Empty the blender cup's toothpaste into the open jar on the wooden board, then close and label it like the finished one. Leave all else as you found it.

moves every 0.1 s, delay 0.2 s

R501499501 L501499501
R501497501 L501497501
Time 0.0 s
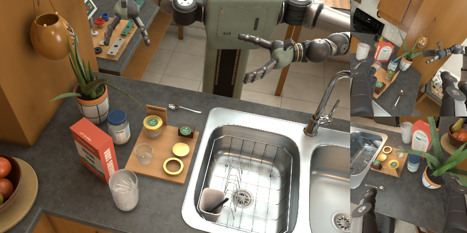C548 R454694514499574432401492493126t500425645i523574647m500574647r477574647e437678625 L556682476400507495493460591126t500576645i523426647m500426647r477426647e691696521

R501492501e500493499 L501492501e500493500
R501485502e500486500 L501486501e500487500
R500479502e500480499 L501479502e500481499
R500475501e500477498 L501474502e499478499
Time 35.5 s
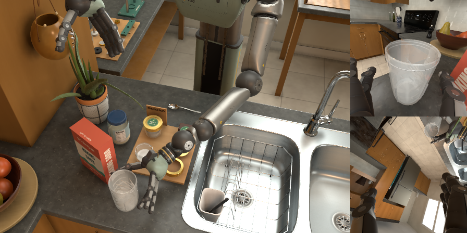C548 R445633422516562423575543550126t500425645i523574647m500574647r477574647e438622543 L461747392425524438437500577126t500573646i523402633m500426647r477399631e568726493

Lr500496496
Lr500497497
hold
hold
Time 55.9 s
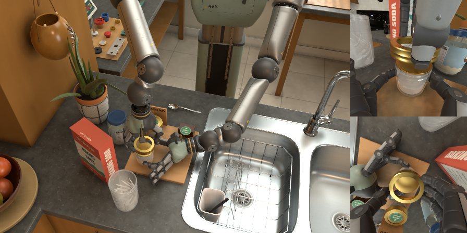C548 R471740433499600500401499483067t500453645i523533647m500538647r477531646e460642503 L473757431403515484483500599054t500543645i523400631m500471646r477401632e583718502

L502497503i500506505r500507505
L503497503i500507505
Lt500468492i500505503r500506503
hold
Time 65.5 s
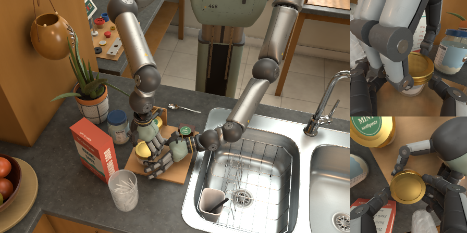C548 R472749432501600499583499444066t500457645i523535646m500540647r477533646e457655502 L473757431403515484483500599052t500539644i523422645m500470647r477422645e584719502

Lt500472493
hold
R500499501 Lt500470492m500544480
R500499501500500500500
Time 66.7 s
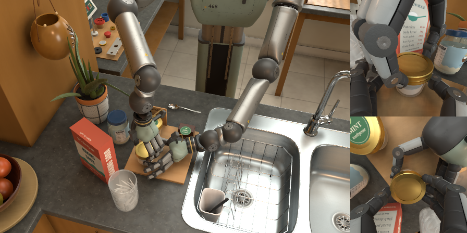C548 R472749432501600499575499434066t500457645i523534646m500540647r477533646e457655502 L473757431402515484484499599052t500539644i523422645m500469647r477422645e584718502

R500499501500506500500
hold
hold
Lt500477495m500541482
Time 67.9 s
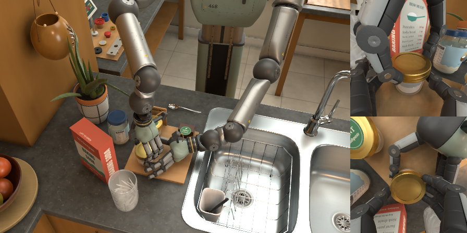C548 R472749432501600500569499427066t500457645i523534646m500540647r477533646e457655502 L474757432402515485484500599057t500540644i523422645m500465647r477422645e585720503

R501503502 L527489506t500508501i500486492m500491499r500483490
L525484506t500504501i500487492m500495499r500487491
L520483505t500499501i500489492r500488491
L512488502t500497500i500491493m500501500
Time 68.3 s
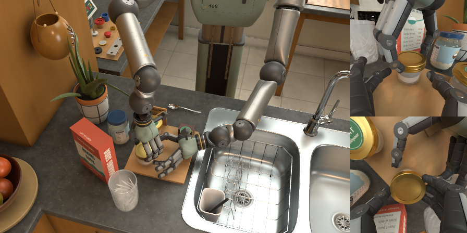C548 R472749432501600499568499427066t500457645i523534646m500540647r477533646e457656502 L483754433403516484484500599074t500548644i523412640m500456647r477411639e595727507

Li500493494r500494495
L500498501
Lr500498498
L502498501499500500500i500498499m500502500
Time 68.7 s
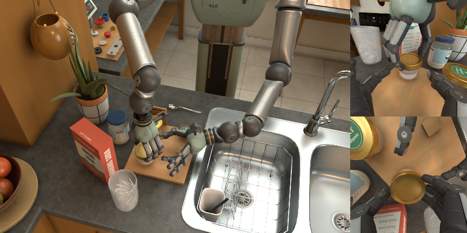C548 R472749432501600499568499427066t500457645i523534646m500540647r477533646e457656502 L489749434403516484484500599074t500547645i523401631m500455647r477399631e600730509

L513496502496503498500t500496500m500505500
L525494503492508495500t500493500m500508500
L533492504488516492500t500490500m500511500
L535492507484523489500t500490500m500505500
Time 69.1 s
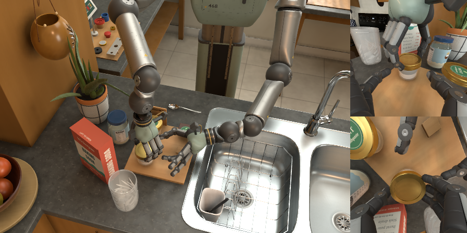C548 R472749432501600499568499427066t500457645i523534646m500540647r477533646e457656502 L490749435402516485485502599071t500546645i523397628m500457647r477398629e601730509

L532492508480525490500t500495500m500505500
L526494509478526492500t500495500m500503500
L520495510477526495500t500496500i500501501m500509499r500501501e495448469
R501503502 L516494509476525498500t500499500i500501500m500501500r500500501e494448474
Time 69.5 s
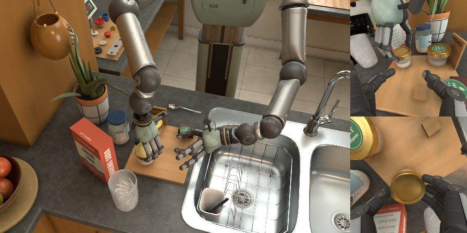C548 R472749432501600499568499427066t500457645i523534646m500540647r477533646e457656502 L504746437404528508515526595053t500536645i523397629m500466647r477397629e610717496

L514497509476523501500t500497499m500504499e489454478
L512497508475523503500t500499500i500499499m500497500e485458484
L509498508475523504500i500496496e479463488
L508498508475524505500i500496496e476466492
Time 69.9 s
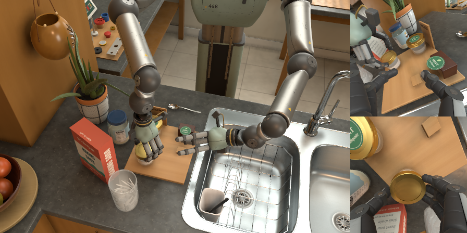C548 R472749432501600499568499427066t500457645i523534646m500540647r477533646e457656502 L511745441412538529547555569046t500534645i523400632m500470646r477397629e609698485

L506499508476524507500
L505500508477523508500i500496496
L503501508477524510500i500496496
L503501508478524511500
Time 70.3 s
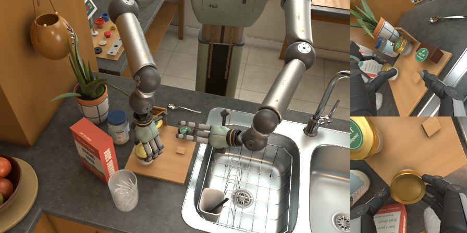C548 R472749432501600499568499427066t500457645i523534646m500540647r477533646e457656502 L514745444420544541558575531047t500533645i523400632m500468646r477398629e601684482

L502502507478523512500
L502503507480521512500
L501503507483517511500
L501502506487511509500
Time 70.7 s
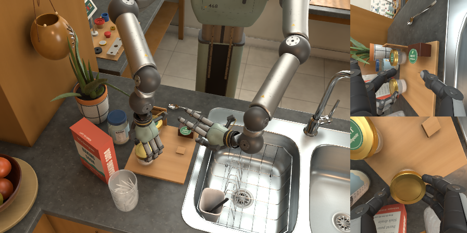C548 R472749432501600499568499427066t500457645i523534646m500540647r477533646e457656502 L516745446431548553544587478047t500533645i523400632m500468646r477398629e596678481

L501501504493506505500
hold
hold
hold
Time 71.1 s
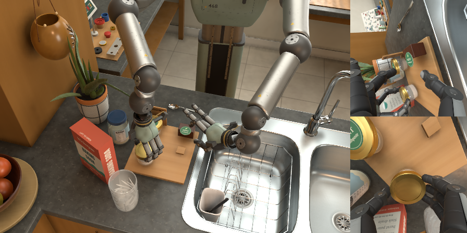C548 R472749432501600499568499427066t500457645i523534646m500540647r477533646e457656502 L516747448434550556527585455047t500533645i523400632m500468646r477398629e596677481

hold
hold
L500500501
hold
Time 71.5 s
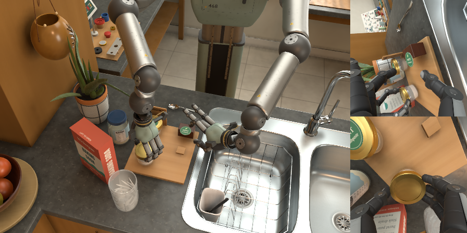C548 R472749432501600499568499427066t500457645i523534646m500540647r477533646e457656502 L516747448435550557526585455047t500533645i523400632m500468646r477398629e596677481

hold
hold
L495503506494504505500t500498500i500497497m500501500
L488507510488509510500t500495500m500504500
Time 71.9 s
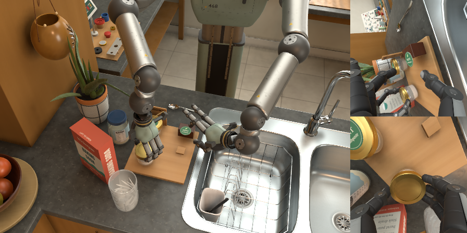C548 R472749432501600499568499427066t500457645i523534646m500540647r477533646e457656502 L516747448435550557526585455047t500533645i523400632m500468646r477398629e595677481

L485509513489509510500
L486508513492506507500t500495500m500504500
L490507511495503504500t500495500m500504500
L495504507t500495500m500504500
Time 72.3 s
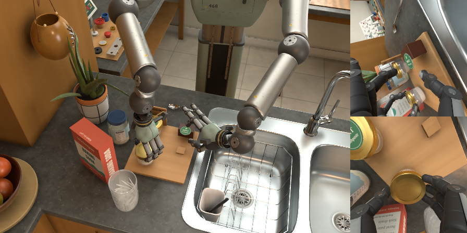C548 R472749432501600499568499427066t500457645i523534646m500540647r477533646e457656502 L512749451435550557513581443042t500530645i523401632m500471646r477398629e595679481

L498502504t500495500m500504500
Lt500495500m500504500
Lt500495500m500504500
Ri500490498r500490497 Lt500495500m500504500
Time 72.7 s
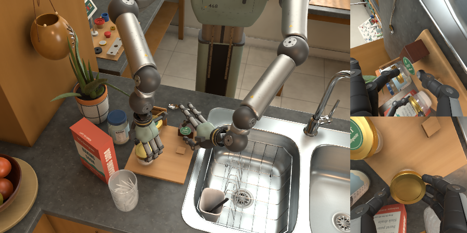C548 R472749432501600499568499427066t500457645i523534646m500540647r477533646e457656502 L508752454435550556508579439032t500525645i523401633m500475646r477398629e595680482

Lt500495500m500504500
Lt500495500m500504500
Lt500495500m500504500
Lt500495500m500504500
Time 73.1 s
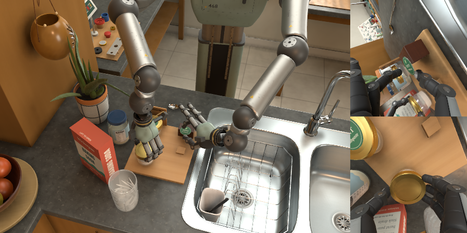C548 R472749432501600499568499427066t500457645i523534646m500540647r477533646e457656502 L508752454434550556508579439022t500519645i523401633m500480646r477398629e595680482

Lt500495500m500504500
Lt500495500m500504500
Lt500495500m500504500
Lt500495500m500504500
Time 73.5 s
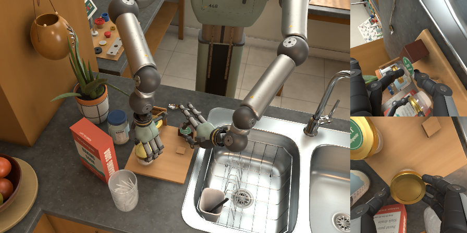C548 R472749432501600499568499427066t500457645i523534646m500540646r477533645e457656502 L508752454434550556508579439012t500514645i523401633m500484646r477398629e595680482

Lt500495500m500504500
Lt500495500m500504500
Lt500497500m500504500
Lt500499499m500501499
